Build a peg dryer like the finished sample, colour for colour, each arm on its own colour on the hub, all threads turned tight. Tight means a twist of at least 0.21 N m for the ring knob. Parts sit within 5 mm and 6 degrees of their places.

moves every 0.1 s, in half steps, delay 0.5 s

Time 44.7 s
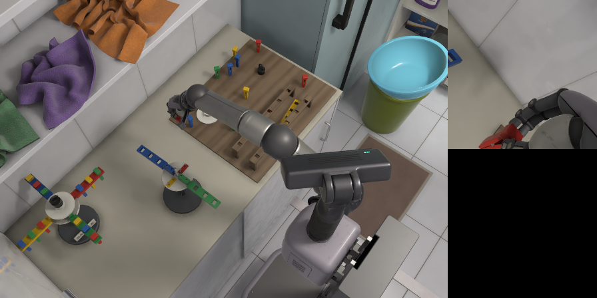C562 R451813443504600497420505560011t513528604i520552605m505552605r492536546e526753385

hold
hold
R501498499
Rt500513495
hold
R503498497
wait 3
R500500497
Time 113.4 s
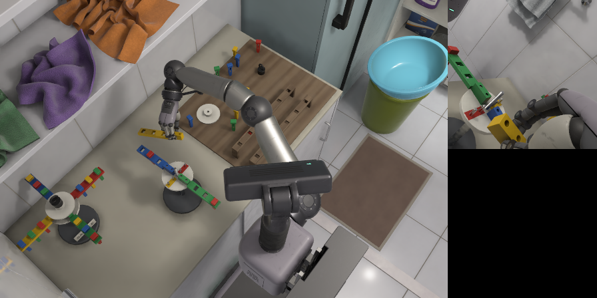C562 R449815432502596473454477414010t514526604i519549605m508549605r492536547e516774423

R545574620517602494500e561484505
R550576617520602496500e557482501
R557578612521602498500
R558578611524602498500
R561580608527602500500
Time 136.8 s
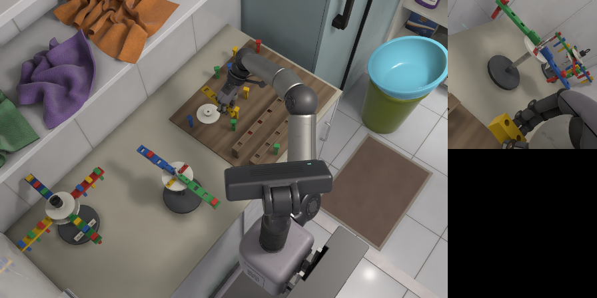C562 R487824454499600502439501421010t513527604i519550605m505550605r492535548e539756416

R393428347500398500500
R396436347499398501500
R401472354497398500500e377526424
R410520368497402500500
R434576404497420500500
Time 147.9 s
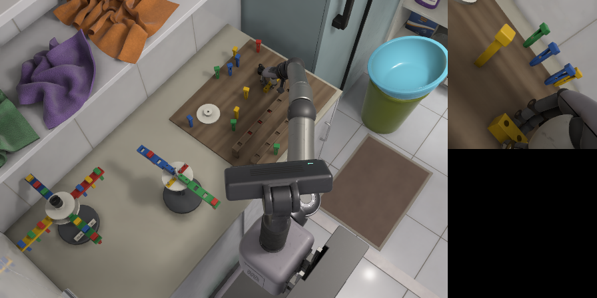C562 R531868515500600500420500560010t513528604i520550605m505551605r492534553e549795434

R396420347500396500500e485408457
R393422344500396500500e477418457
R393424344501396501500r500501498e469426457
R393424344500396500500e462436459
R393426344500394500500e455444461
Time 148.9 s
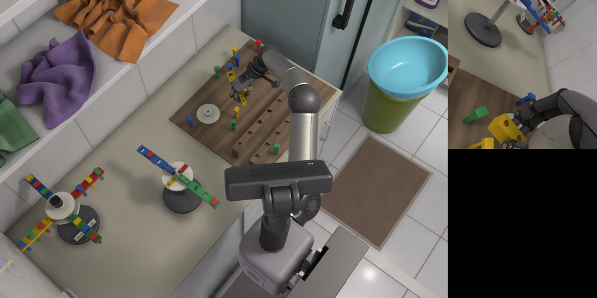C562 R499833471500600501411500454010t513527604i520550605m505550605r492535548e544760420

R393428344499396501500
R393428347499398501500
R393428347499398501500
R393428347499398501500
R393436347499398501500
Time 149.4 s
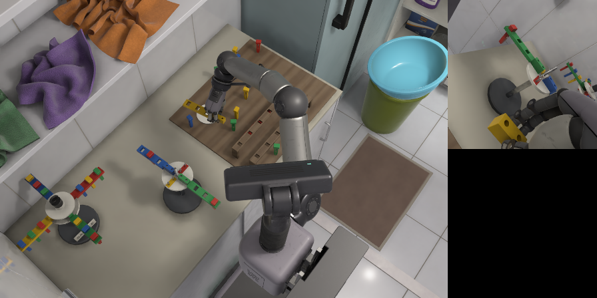C562 R479819443498600501462501408010t513527604i520550605m505550605r492536547e531753412

R398472354499398501500e378530426
R408518366497402500500
R435574402499420499500
R462612441497442500500
R485618475499468501500
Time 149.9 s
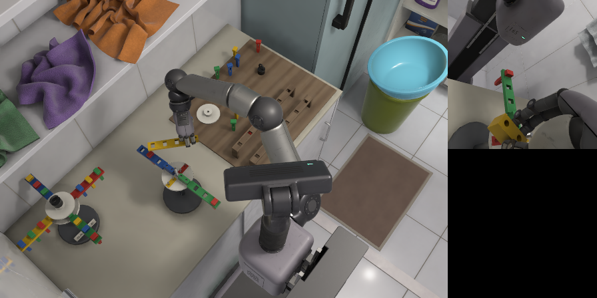C562 R458805414497600500529501404010t513527604i520550605m505550605r492536547e512752401

R497602492
R500566497
R503534497
R501514499
hold
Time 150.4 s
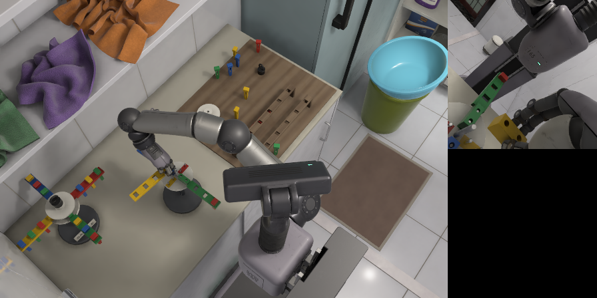C562 R443813393498600498575500434010t513527604i520550605m505550605r492536547e495760393

R501500499
hold
Rt502525490i497486495
R503500497498496496500
R504502498498494493500
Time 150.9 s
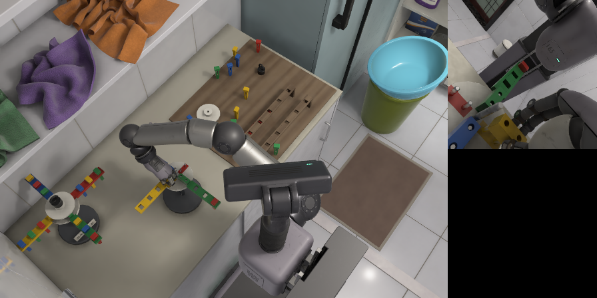C562 R443824393498600498578500437010t513527604i520550605m505550605r492536547e494762394

R503504497498494493500
R503506497
R503510497500498497500
R501512499
R501510499
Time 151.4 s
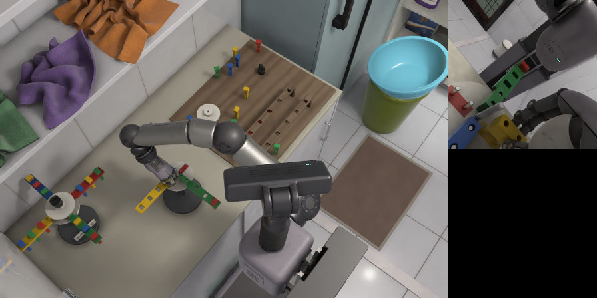C562 R444824393499600497578499438010t512527604i520550605m505550605r492536547e493762394

hold
hold
hold
hold
hold
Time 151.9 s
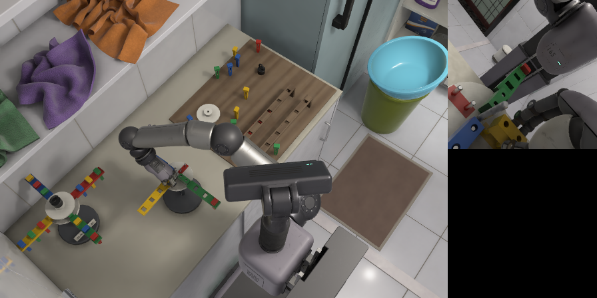C562 R444826393502600497579497439010t512527604i520550605m505550605r492536547e492764394

hold
hold
R501498499
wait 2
R501508499
R501516499
R501520499
R501518499t502520493i498489496m500491496
R501512499t501507498i499496499m500497499
Rt500499500i500501500m500501500
Rt500498500i500502500m500502500
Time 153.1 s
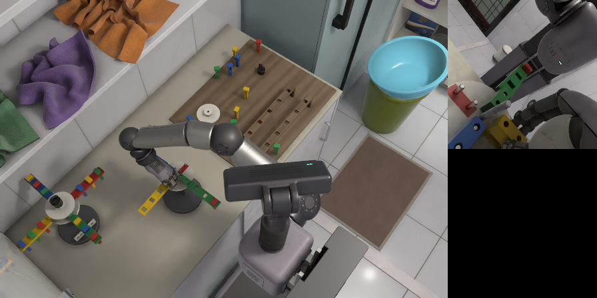C562 R444827393502600497579497439010t512527604i520550605m505550605r492536547e492764394

R501498499t500497500i500503500m500503500
R500492497t500496500i500504500m500504500
R500484497t500493500i500508500m500507500r500499504
R500470497t500495500r500498505
R501460499t500498500r500498507
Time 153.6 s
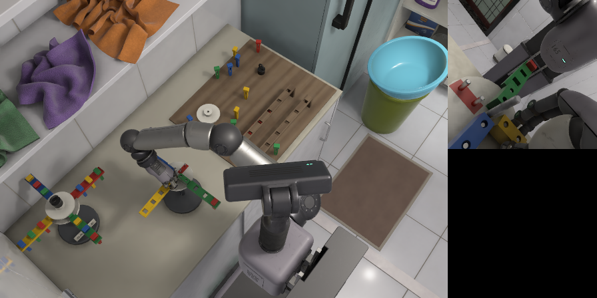C562 R444830393502600497579497439014t512525605i520551606m505552606r492536547e492765394

R501464499
Rr500500503
Rr500500502
hold
hold
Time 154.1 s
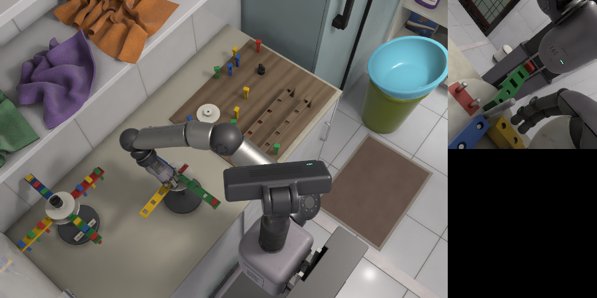C562 R444827393502600497579497439028t512519605i520559606m505559606r492534552e492764394

R509476514500512503500t500497500i500503500m501504500
R521460533500526506500t500488500i500511500m501512500
R545468575503554511500t500480500i500519500m500520500e571454538
R568492612508578515500t501475499i500522500m500525500
R584520640511596518500t501480498i500516499m500519499
R591536652513604518500i500510498m500511499
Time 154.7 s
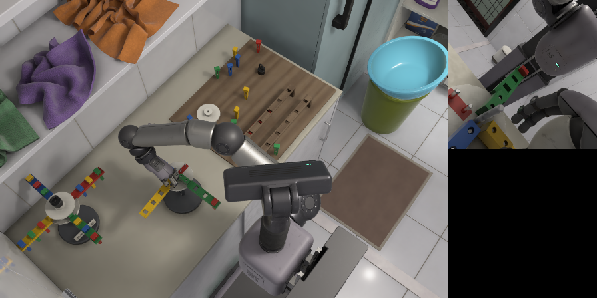C562 R444824393502600497579497439028t512519605i520560606m505560606r492534555e493763394

R594542655518608516500i500504498
R594544655520608513500e608482545
R593546653522610512500e596488534
R594546652523610508500e583494525
R604548644523610505500e574494517
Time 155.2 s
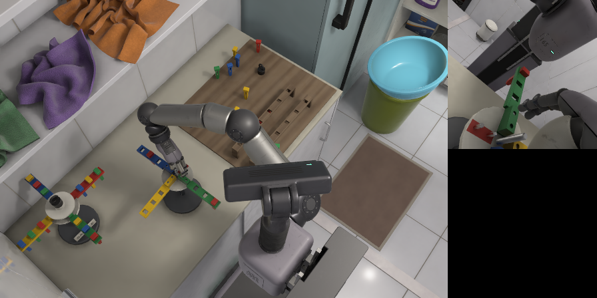C562 R454821411493600502547505412081t513492604i520585606m505587606r492534555e510755404

R616548634524608500500
R632548616525608496500
R646548602525608493500
R652548589524610489500
R658548583522610488500
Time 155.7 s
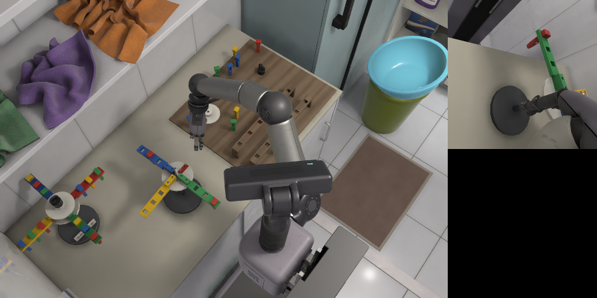C562 R472830442492597521476519405081t513489603i520585606m505590605r492534555e529753411

R660548580521610484500e501496496
R659548578518608481500e483508506
R653546576515602481500e467520518
R639546571512594481500e462532530
R611544559509576484500
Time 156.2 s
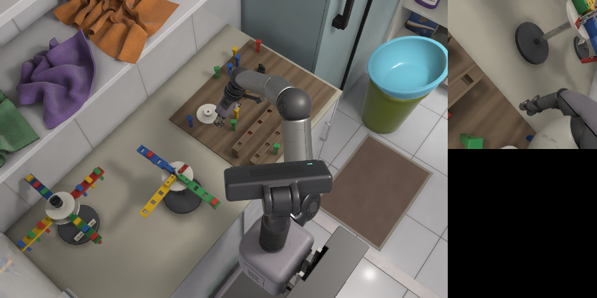C562 R498840464516593533421532448081t513489603i520585606m505590605r492534555e539750411

R581540542507556487500
R548528525504534490500
R523516510
hold
hold
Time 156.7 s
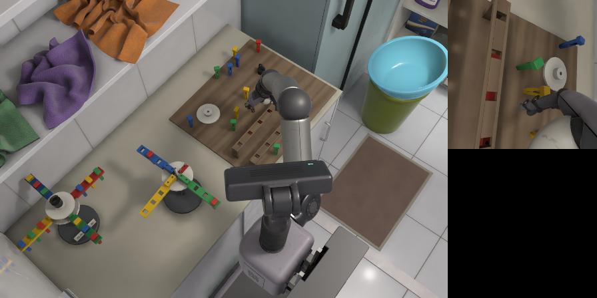C562 R529849478546587520411544512081t513489603i520586605m505590605r492534555e535754414

hold
hold
hold
hold
R497498497
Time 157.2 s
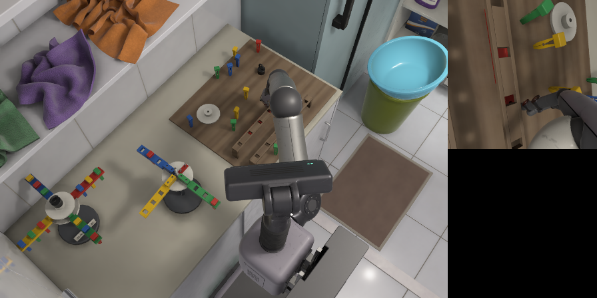C562 R537854482554584512418549530081t513489603i520586605m505590605r492534555e532757417

hold
hold
Ri500503499
R499498499
hold
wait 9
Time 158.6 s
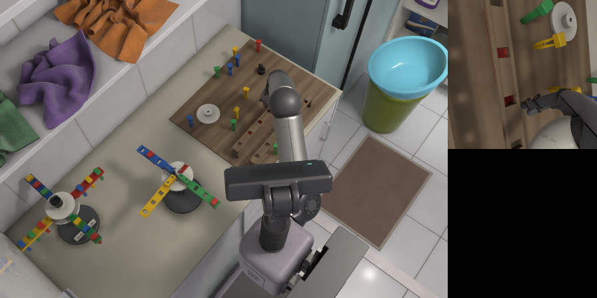C562 R537854483554583512418549530081t513489603i520588605m505590605r492534555e532757417

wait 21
R500508497500502500500
R500518497500502503500
R500526497
R500526497
R500522497500500500500
R498514496
R498506487
R496502480
R496504480
R498506487
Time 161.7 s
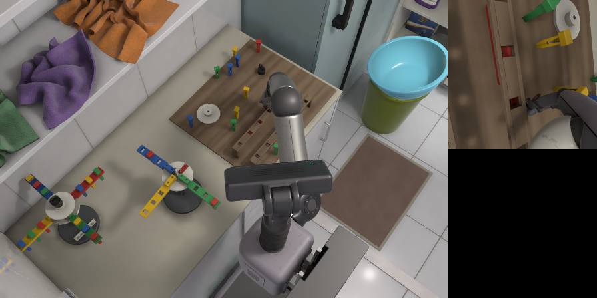C562 R537858482553584511418548531081t513489603i520588605m505590605r492534555e533759418

R498506493
hold
hold
hold
hold
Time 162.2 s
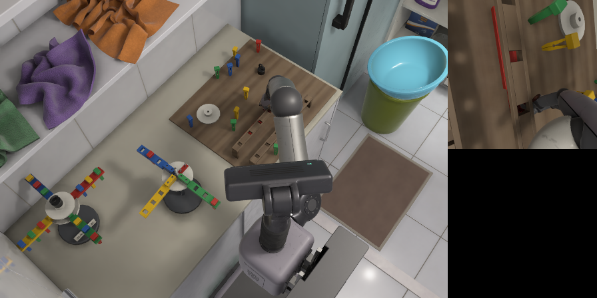C562 R536860480553584511418548531081t513489603i520588605m505590605r492534555e533759418

Ri500502499
hold
hold
Ri501503499
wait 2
R502500515i501503499
R506500532
R509502552
R510502563
R511502567i499500500
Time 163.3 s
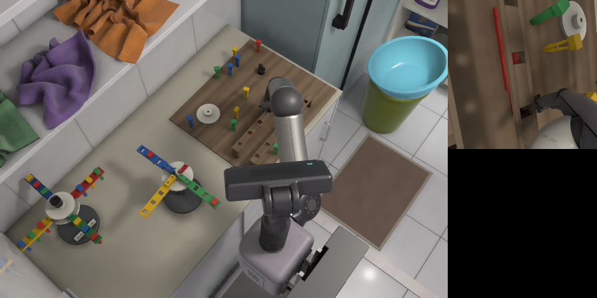C562 R536860480553584511418548531081t513489603i520589604m505590605r492534555e533759418

R511502570
R511502570i499499500
R511502570
R511502565
R511500556
